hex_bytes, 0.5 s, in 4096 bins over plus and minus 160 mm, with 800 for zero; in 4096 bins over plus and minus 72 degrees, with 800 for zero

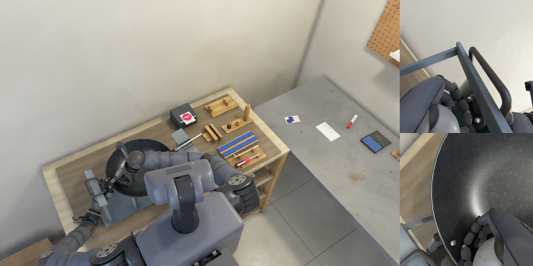R -368 1313 743, -74 52 -42, 23 79 57, 0, tips 17 35 106, 19 54 107, 7 44 74, -10 40 66, -21 39 59. L -371 1314 745, 79 -37 48, 52 0 -86, 0, tips 18 -37 107, 19 -55 108, 7 -44 68, -10 -41 60, -22 -41 55. Base. Camera 1478, 1 78 62, 100 -2 0

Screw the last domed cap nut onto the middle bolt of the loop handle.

7E97D37FD7F97A0DBEFFF8058127FB8017DC7FB8018017D08018067CE80280D7D1800800800800800800FFF800800800800800800800800800800800800800800800800800800
